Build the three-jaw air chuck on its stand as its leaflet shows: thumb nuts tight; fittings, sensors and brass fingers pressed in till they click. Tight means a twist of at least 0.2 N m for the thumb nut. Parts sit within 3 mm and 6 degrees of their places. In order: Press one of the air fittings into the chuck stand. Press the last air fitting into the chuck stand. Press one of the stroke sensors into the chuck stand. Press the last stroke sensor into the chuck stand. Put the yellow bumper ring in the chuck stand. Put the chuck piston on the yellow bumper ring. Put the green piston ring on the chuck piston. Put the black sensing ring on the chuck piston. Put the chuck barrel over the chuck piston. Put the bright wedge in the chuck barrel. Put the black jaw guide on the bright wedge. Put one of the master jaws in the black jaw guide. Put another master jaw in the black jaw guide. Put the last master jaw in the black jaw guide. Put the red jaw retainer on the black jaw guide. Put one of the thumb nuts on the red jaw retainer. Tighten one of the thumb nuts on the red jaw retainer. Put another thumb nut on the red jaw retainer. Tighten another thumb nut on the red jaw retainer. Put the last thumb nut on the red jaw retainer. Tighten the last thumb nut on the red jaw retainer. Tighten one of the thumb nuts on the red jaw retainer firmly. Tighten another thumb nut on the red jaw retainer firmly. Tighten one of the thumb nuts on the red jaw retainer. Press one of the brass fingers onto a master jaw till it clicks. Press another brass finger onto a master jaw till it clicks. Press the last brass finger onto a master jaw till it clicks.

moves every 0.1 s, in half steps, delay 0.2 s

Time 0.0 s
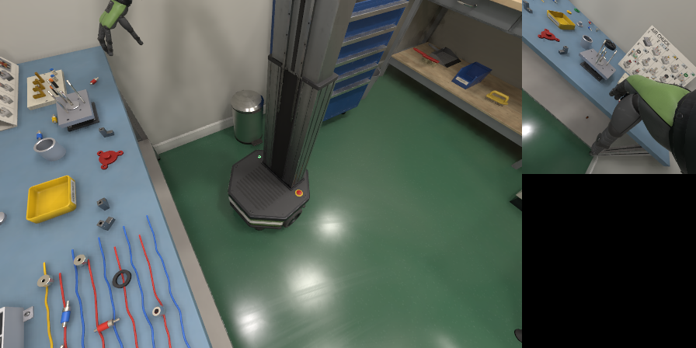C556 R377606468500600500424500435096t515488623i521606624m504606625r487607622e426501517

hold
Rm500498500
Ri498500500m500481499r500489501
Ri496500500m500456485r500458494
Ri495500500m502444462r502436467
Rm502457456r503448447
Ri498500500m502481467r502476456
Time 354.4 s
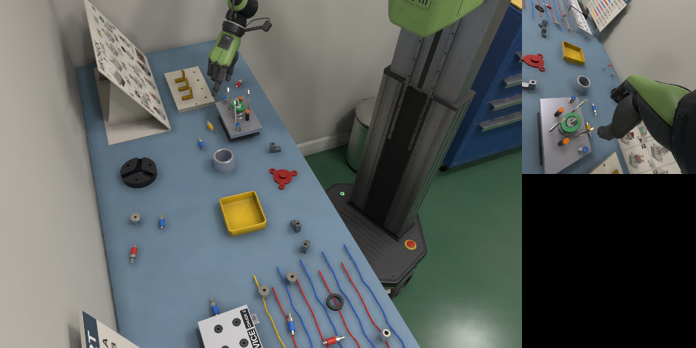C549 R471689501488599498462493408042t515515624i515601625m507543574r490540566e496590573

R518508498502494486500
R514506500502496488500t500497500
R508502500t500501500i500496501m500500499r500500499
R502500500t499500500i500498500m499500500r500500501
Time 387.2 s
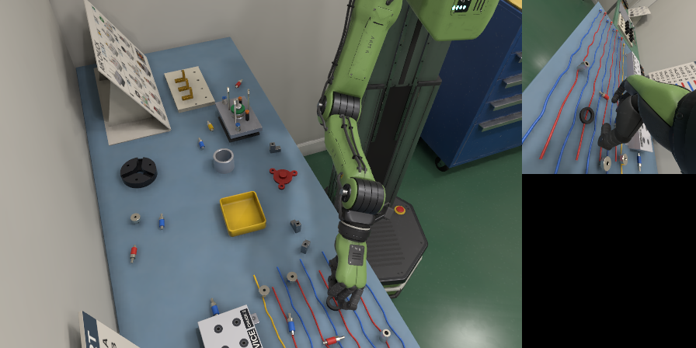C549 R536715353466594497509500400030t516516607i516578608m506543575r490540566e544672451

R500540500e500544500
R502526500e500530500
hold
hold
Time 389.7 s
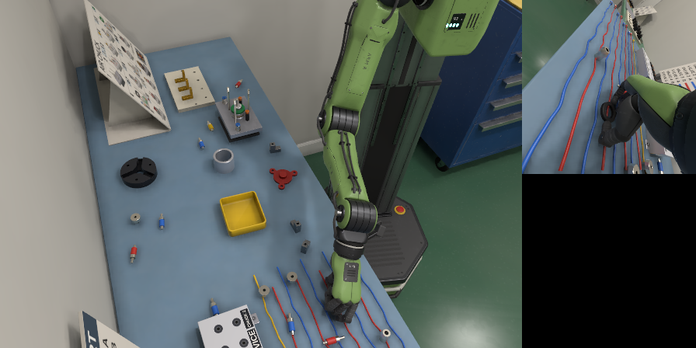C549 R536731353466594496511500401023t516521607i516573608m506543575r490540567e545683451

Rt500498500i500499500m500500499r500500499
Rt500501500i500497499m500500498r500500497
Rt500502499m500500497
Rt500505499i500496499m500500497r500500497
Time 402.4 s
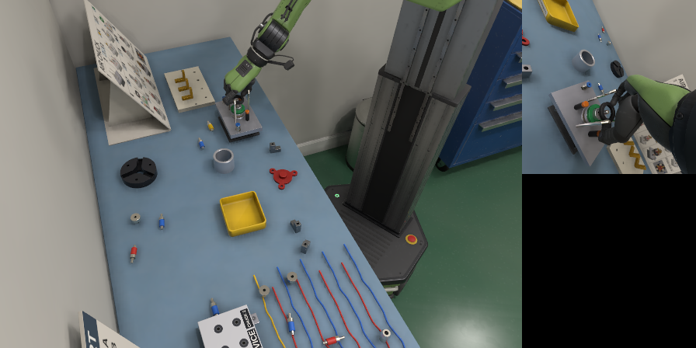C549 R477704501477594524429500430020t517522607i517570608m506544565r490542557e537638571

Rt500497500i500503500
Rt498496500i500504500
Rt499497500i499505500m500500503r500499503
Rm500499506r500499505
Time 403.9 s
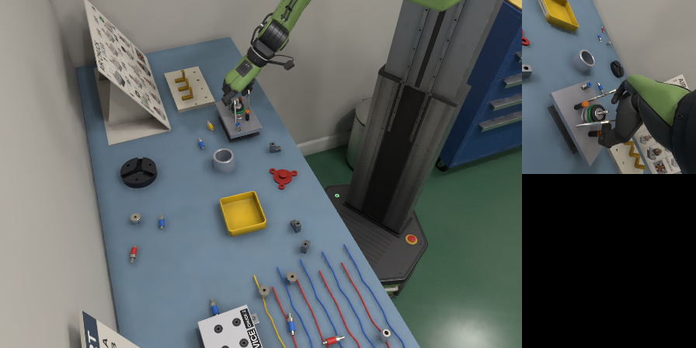C549 R478704501477594524429500430026t516518607i516576608m506544574r490540566e537638571

R502490500500504500500
hold
hold
R500490500500504500500
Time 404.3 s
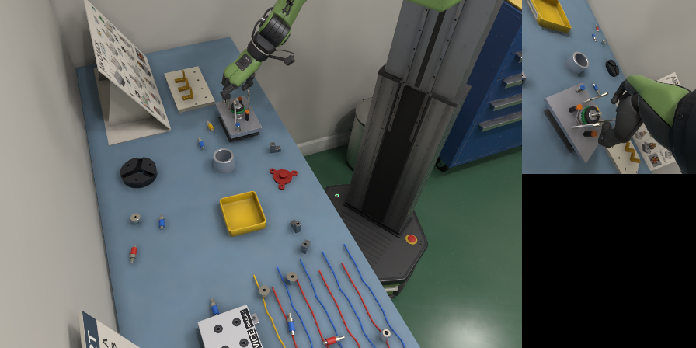C549 R478699501479595525425500434026t516518607i516576608m506544574r490540566e534636572

R498482500500508500500
R498486500
hold
hold
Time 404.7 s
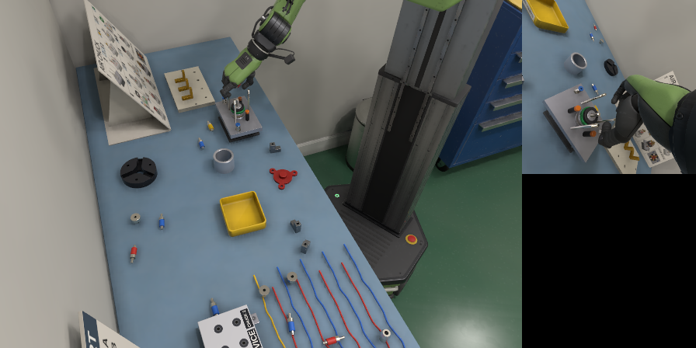C549 R477697501479595525423500437026t516518607i516576608m506544574r490540566e533636572

hold
Rt501498503i499503505
Rt502491512i498512513
Rt503480517i499523516
Rt497475513i500525510
Rt498479505
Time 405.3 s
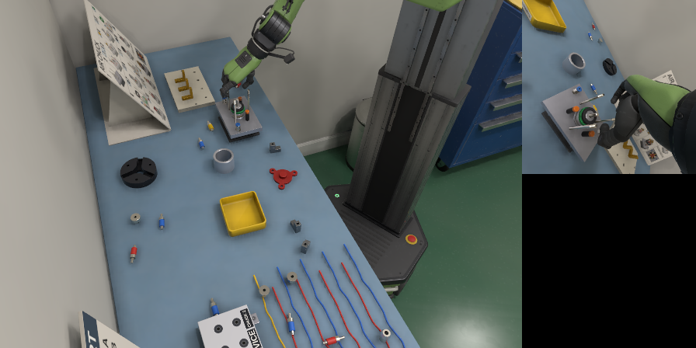C549 R478697501480595525423500437042t518510618i514589621m506544574r490540566e533636572

Ri501506499
Rt500495499
hold
hold
hold
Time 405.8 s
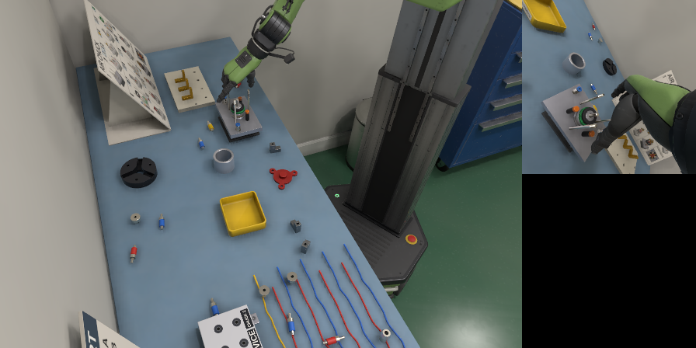C549 R478697501480595525423500437072t515488623i515605624m506544574r490540566e533636572

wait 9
R498486496500508500500t500510502i500489502
R496472490498514500500t500513502
R486462470496520500500t500514501i500490501
R476460448494522500500i500494500
R470466428492520498500t500499500i500499500
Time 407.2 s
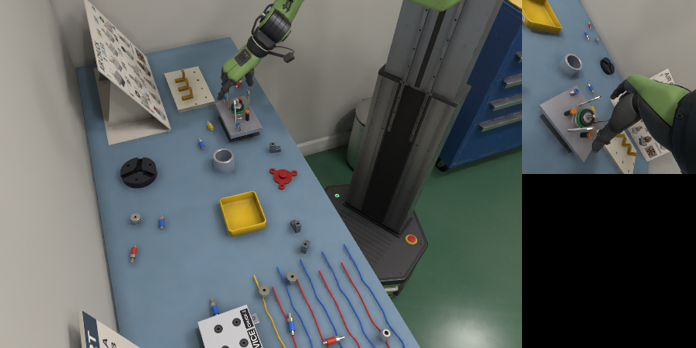C549 R477693500481595526418500442058t515497625i515595625m506544574r490540566e532638569

R468480418490516494500t500497500i500494501m500500498r500500499
R472506416488508492500t500495498i500498500m499500500r500500501
R478530420488500492500t500500499
R486548428488496492500t500500499m500500501r500500501
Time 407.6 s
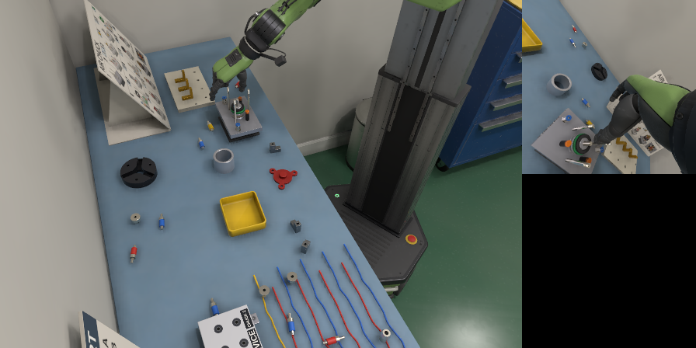C549 R472687487486596523412498453053t515500626i515592626m506544574r490540566e531648554

R492556436490492494500t500502499
R498556442490490494500t500499500i500499500
R502550448492492496500t500505500i500495500m500500499r500500499
R506542456492492496500t500503500i500501500m500500501
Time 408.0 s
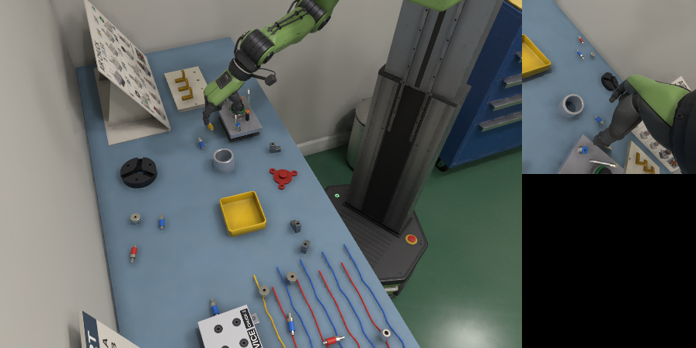C549 R468697471492599515413500451052t516500625i515590625m506544574r490540566e534655537

R508534462494494498500i500502500
R506526470494496498500m500500501
R506520476496496498500t499500500r500500501
R504512486
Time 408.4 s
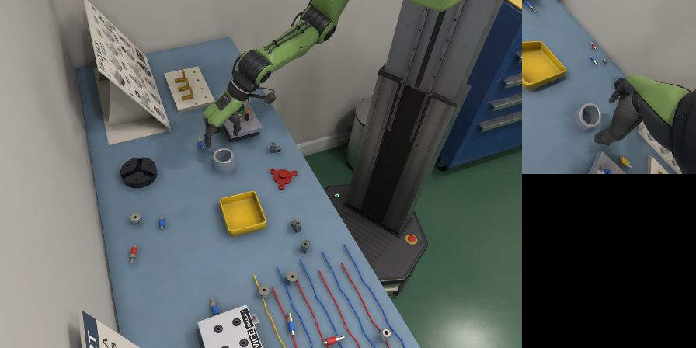C549 R469706460495599509415501447048t516503624i515589625m506544575r490540566e537658528

hold
R500500500
hold
hold
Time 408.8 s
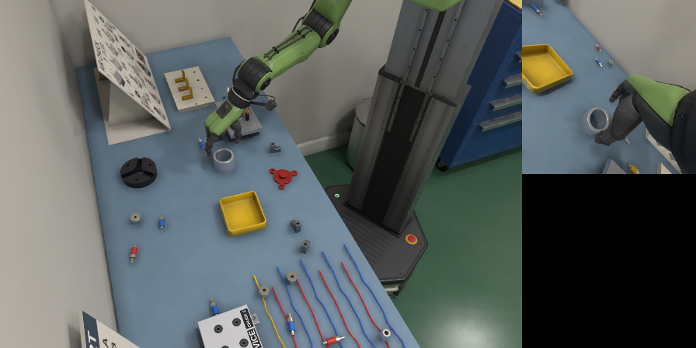C549 R470709457495600507416500445049t515503624i515590625m506544575r490540566e538659525

R500514500500498500500
R500526500
R500534500500496500500
R500536500
R500532500
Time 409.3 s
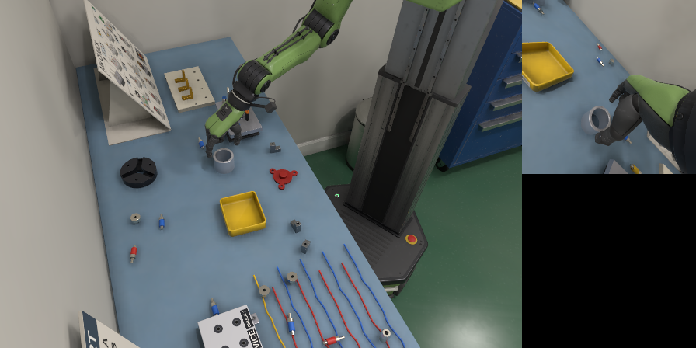C549 R470712457495600507417500444049t515503624i515590625m506544575r490540566e539659525

R500524500500498500500
R500514500
hold
hold
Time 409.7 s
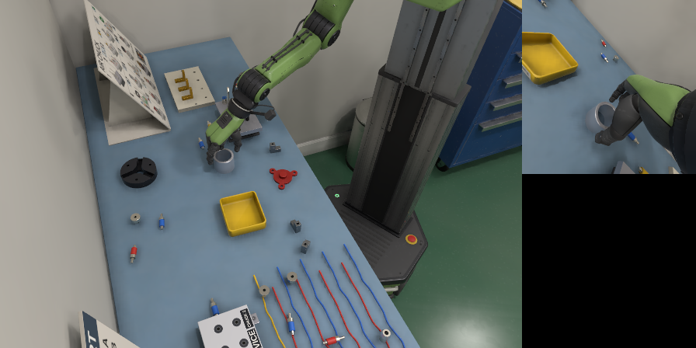C549 R470719457495600507418500442049t515503624i515590625m506544575r490540566e539659524

hold
Rt500505500i500495500
hold
Ri500495500
Rt500504500i500495500
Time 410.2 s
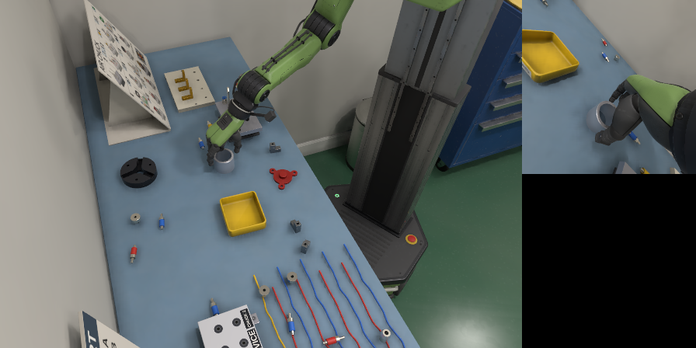C549 R470719457495600507418500442046t515505624i515588625m506544575r490540566e539659524

Rt500504500i500495500
Ri500495500
Rt500504500i499500500
Ri500501500
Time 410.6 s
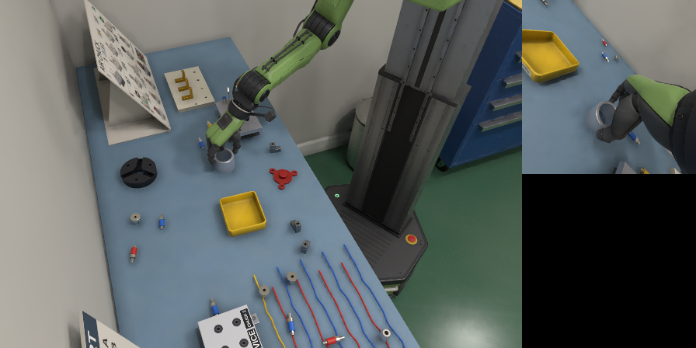C549 R470719457495600507418500442037t515511624i515582625m506544575r490540566e539659524

Rt500504500i500495500m500500499r500500499
Rt501511499i501486499m500500497r500500497
Rt501519497i502478497
Rt501521497i502478497m500500497r500500497
Rt501523496i502477496m500500497r500500497
Rm500500497r500500497
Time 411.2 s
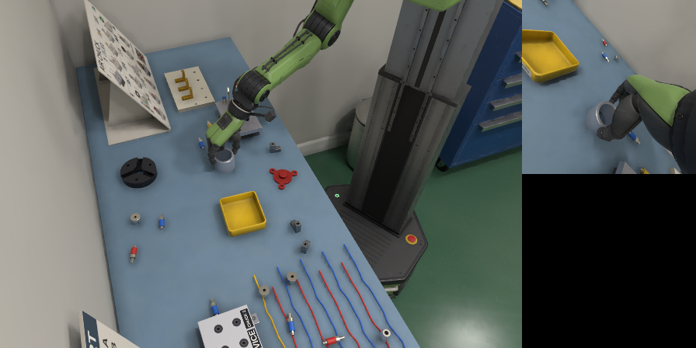C549 R470719457495600507418500442034t515513624i515580625m506544572r490540564e539659524

Rm500500497r500500497
Rm500500497r500500497
hold
R500486500m500500497r500501497
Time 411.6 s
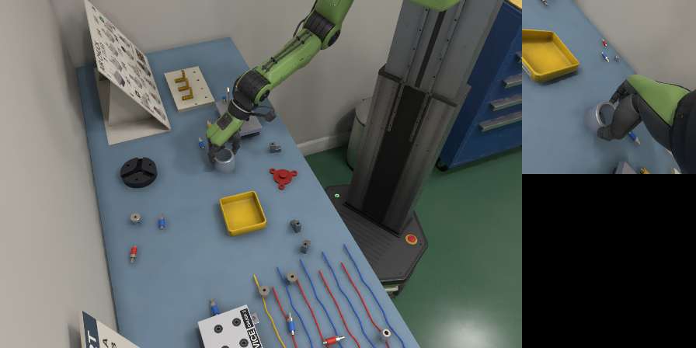C549 R470719457495600507418500442034t515513624i515580625m506544569r490540561e539659524

R500464500500504500500
R498438502500506500500m500500497
R496418506500510502500r500501499
R490412524500514504500
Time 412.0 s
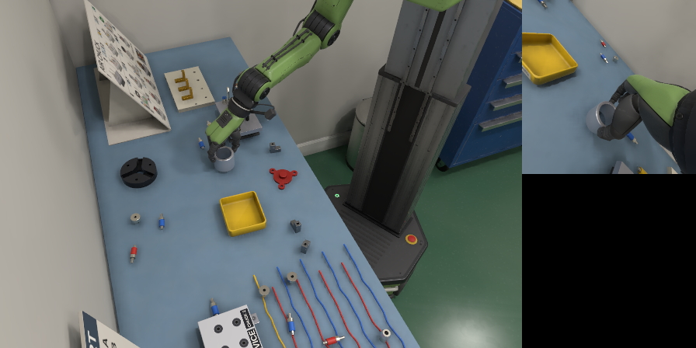C549 R470714457495600507417500444034t515513624i515580625m506544565r490541557e538659525

R480422552502518506500m500501499r500502499
R474440574504518510500
R470460590504516512500
R470472598504512514500
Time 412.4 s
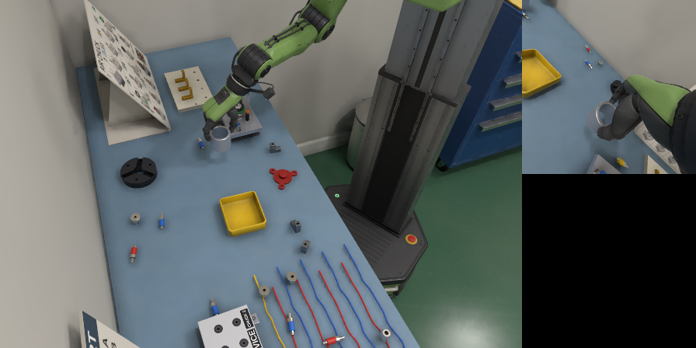C549 R467697465492599509412497453034t515513624i515580625m506544563r490543556e533655535

R470476600504510516500
R472472598502506516500
R474464596502500518500
R484460584500494514500
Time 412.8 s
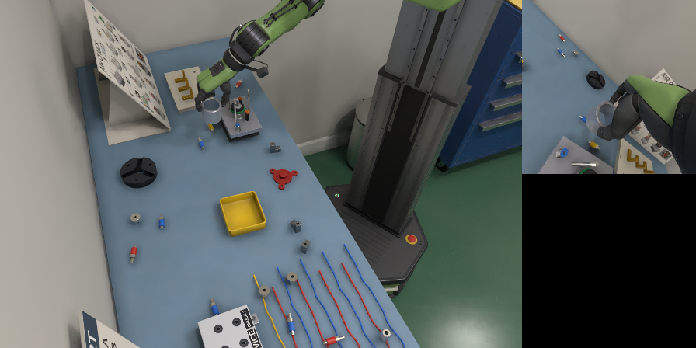C549 R461692483484598512409490460034t515513624i515580625m506545563r490543556e528648551

R498458562500488510500
R518462538498482502500
R536472516498476492500
R552486500498476484500
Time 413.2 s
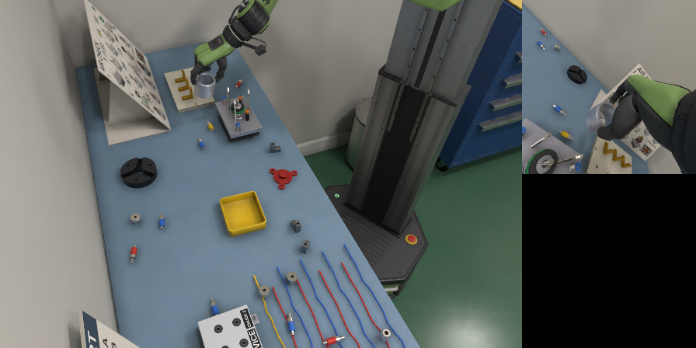C549 R457684500474596511412481457034t515513624i515580625m506545563r490543556e518623573

R560496492500480480500
R560502492502482478500
R554506492502486480500
R546508494502490482500
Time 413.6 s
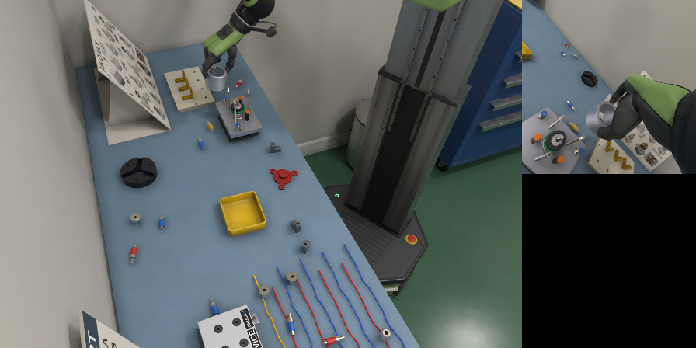C549 R467680501481598506419487443034t515513624i515580625m506545563r490543556e503595575

R538508496502492486500
R524504498502494490500
R510500498
hold
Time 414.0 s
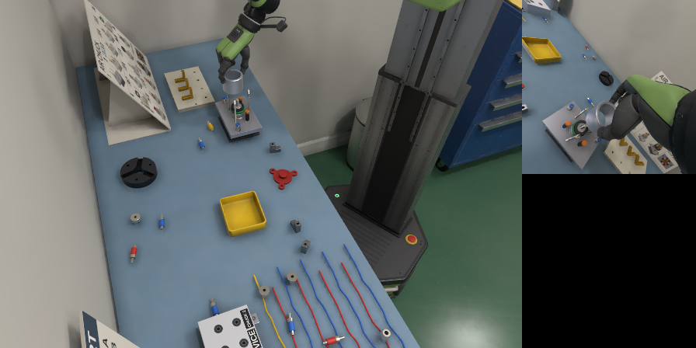C549 R478682500494600506424499435034t515513624i515580625m506545563r490543556e494583567

hold
hold
hold
R502502500
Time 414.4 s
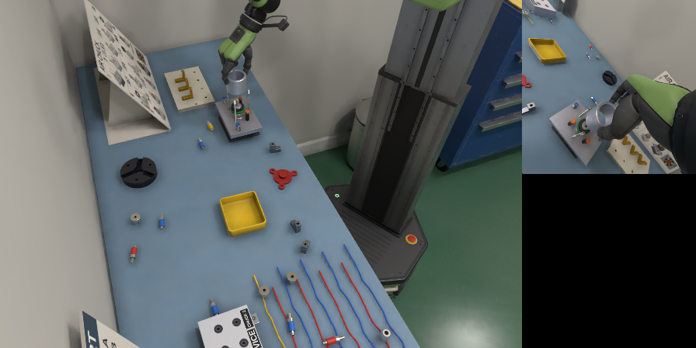C549 R479682500495600506424500435034t515513624i515580625m506545563r490543556e494582566

R502502498500500498500
R502500498
hold
hold
hold
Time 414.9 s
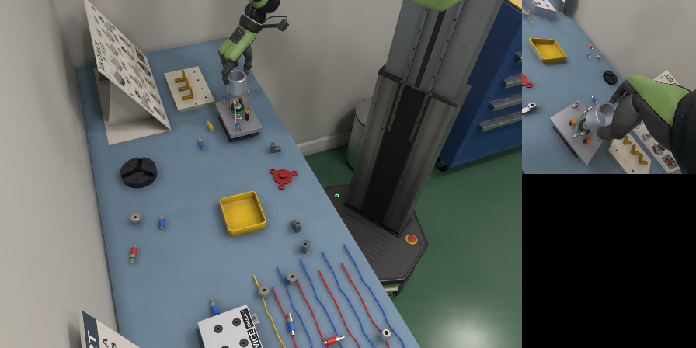C549 R479682500496600506424501435034t515513624i515580625m506545563r490543556e493582565

R500508500e498508498
R500526500e498524498
R500542500e500540500
R500550498e502548502
R500548498e500546500
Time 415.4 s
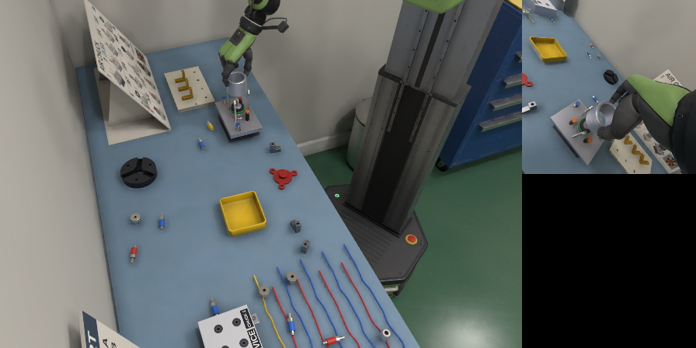C549 R479685500496600506424501435034t515513624i515580625m506545563r490543556e493584566

R502538498e496538494
R502522498e496524494
Re498508498
hold
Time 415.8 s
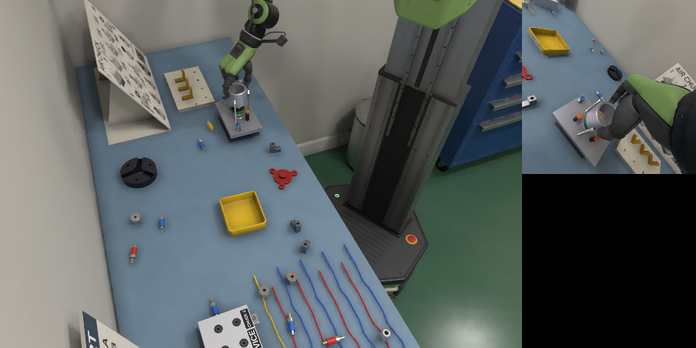C549 R479694500496600506424501435034t515513624i515580625m506545563r490543556e493594566

hold
hold
hold
hold
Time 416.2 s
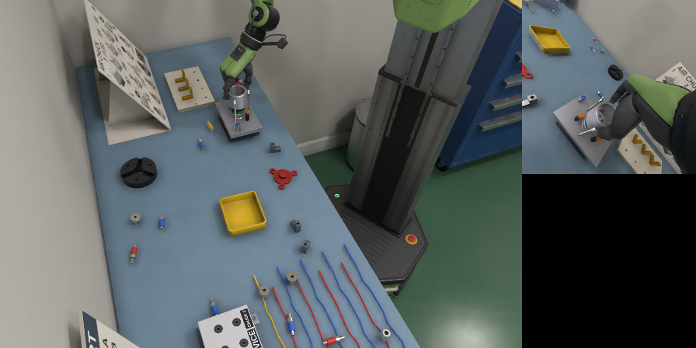C549 R479695500496600506424501435034t515513624i515580625m506545563r490543556e493595565

R500502500
R502502500
R502504500
R500504498
R500506498
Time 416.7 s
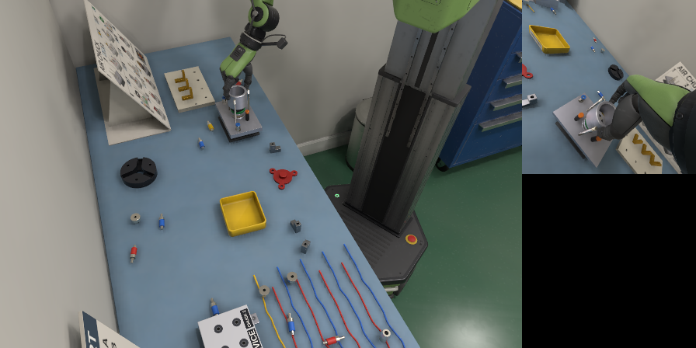C549 R479696500496600506424501435034t515513624i515580625m506545563r490543556e493596566

R500506498
R502508500
R502508500
R502508500
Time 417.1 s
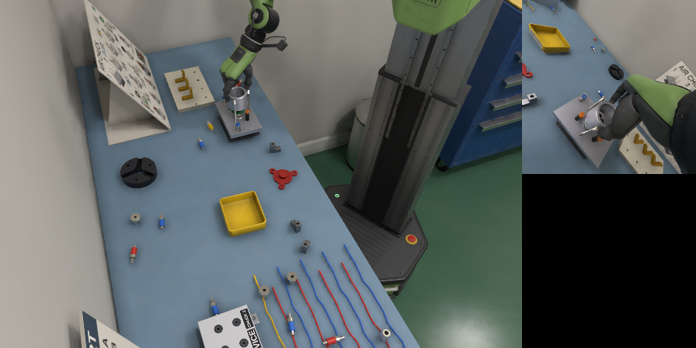C549 R479697500496600506424501435034t515513624i515580625m506545563r490543556e493597566

R500508498e496508496
R500510498e496508496
R500510500e498510498
R500510500e498510498
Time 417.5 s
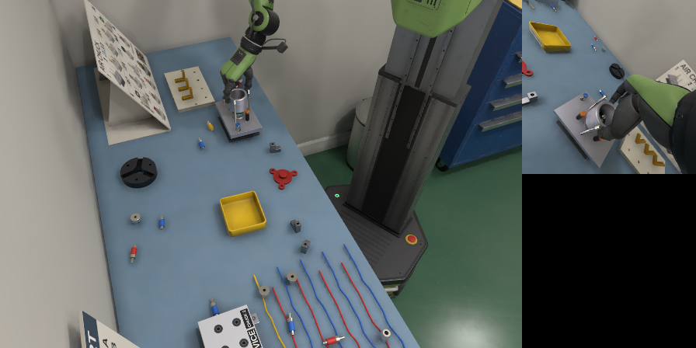C549 R479699500496600506424501435034t515513624i515580625m506545563r490543556e493599566

R502508500e500510498
R502508500e498510498
R500508500e500508498
R500508500e500508498
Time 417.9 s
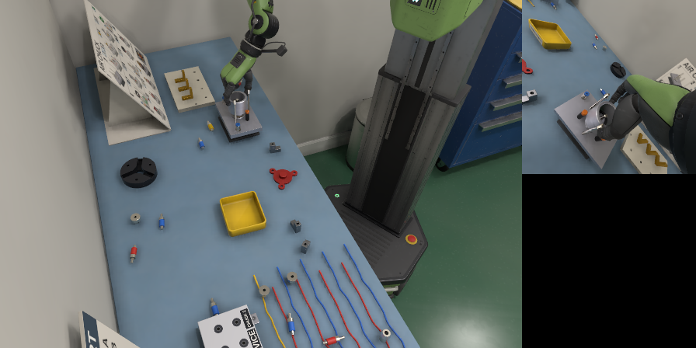C549 R479701500496600506424501435034t515513624i515580625m506545563r490543556e493601565

R500506500e498508498
R502506500e498506498
Re498506498
R502502498
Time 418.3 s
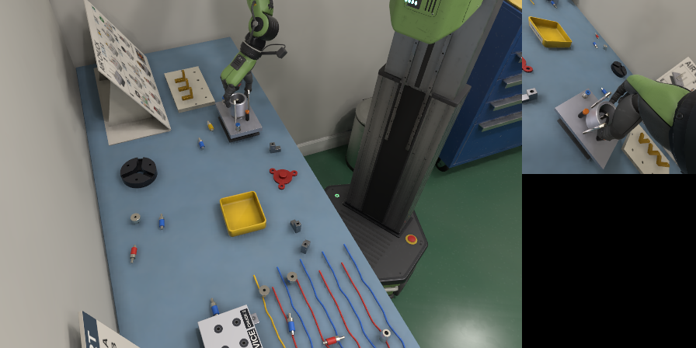C549 R479703500496600506424501435034t515513624i515580625m506545563r490543556e493603565

R500502498
hold
hold
Rt501518497i502482497
